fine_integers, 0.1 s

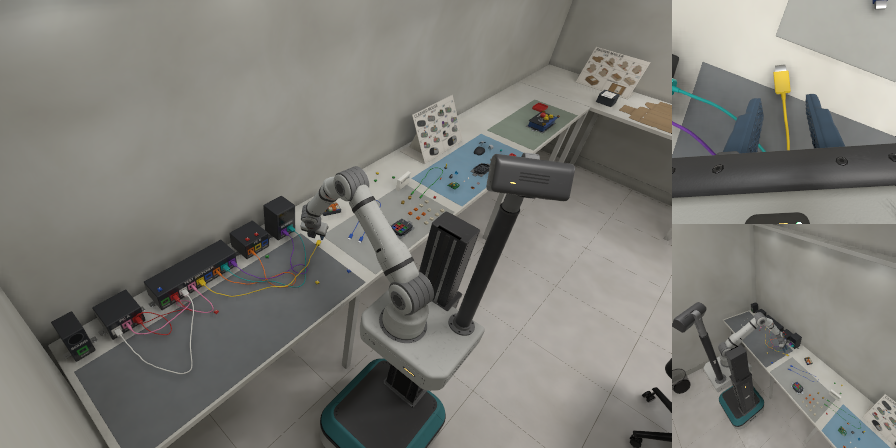R -122 -593 81, -39 -18 -91, -41 91 -1, 40. Base. Camera 916 386 1419, -57 -48 -66, -68 73 6
-12188,-59340,8058,5639,-26507,1341,3969,0,0,0

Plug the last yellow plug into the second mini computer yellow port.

-12804,-59627,6830,5768,-26490,1369,3669,11,0,-1
